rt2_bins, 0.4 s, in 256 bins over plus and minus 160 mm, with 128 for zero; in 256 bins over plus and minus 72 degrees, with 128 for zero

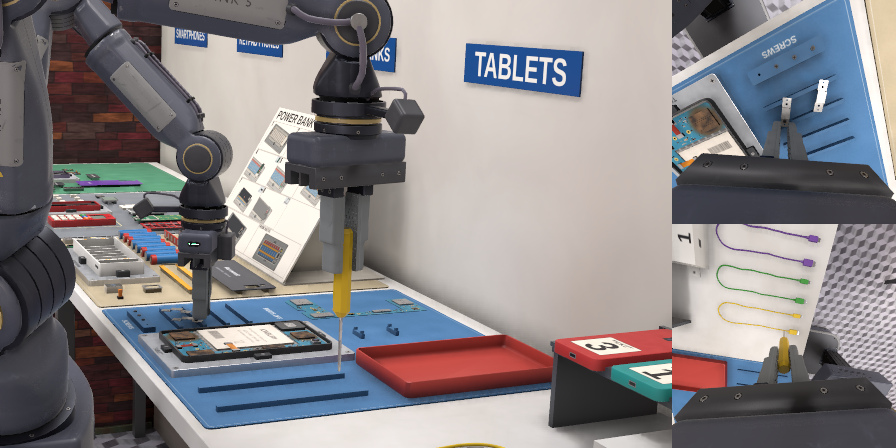R 348 -402 1075, 0 0 -100, -96 -27 0, 15. L 381 160 879, 0 0 -100, 49 87 0, 9. Base. Camera -86 -1355 1301, 40 90 -18, 92 -40 4

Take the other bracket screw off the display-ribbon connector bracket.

0 128 128 128 128 128 128 255 128 128 123 128 128 128 240 128 128 128
